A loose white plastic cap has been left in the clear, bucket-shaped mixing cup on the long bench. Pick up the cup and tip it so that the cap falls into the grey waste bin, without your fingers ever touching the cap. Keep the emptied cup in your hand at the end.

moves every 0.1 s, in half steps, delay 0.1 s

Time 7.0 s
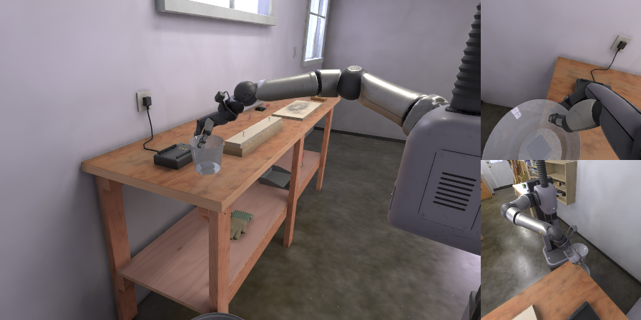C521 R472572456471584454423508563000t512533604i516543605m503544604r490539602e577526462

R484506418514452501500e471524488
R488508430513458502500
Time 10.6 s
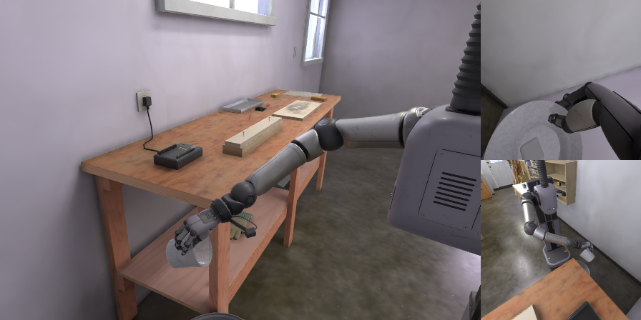C521 R471623403443582494444456430000t513532604i518543606m503544604r489539602e565561452

R506530503507498521500i499489495
R506530503507498521500
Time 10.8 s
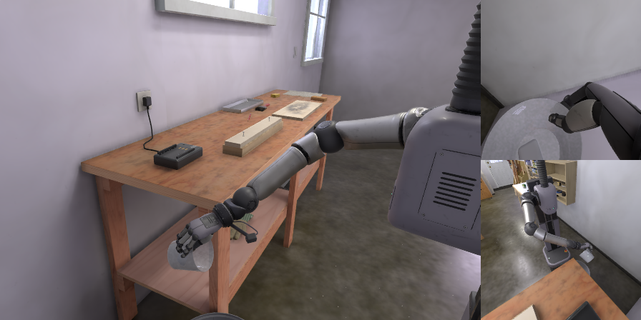C521 R471625403440580495446455429000t512533604i517543606m503544604r489539602e566562452

R506530503508498523500
R506530503508500523500
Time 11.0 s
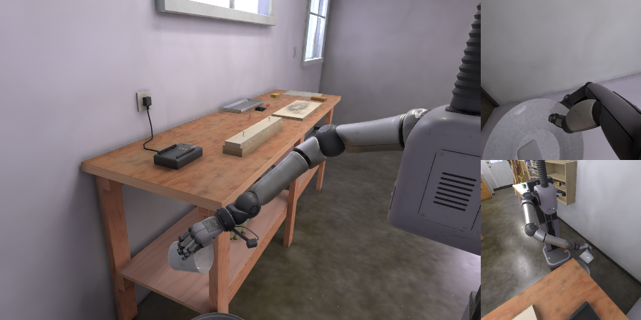C521 R471627404434575496450453427000t512532604i518542605m503544604r489539602e567566451

R507528505509500525500
R507528505509500525500
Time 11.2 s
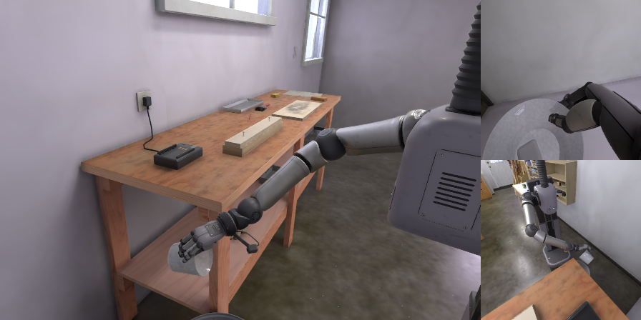C521 R472630404430571497454451426000t512532604i518542605m503544604r489539602e568568450

R507526505509500525500
R507526505508500528500
